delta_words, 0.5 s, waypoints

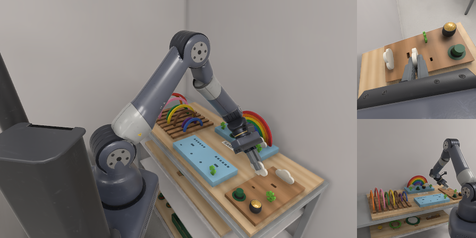R 293 537 592, 39 66 -65, -86 0 -51, 8. Base. Camera 640, -1 49 87, 100 1 0

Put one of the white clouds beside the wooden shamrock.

R left 110 up 1 away 54 tipaway 0 close 7 B500500500
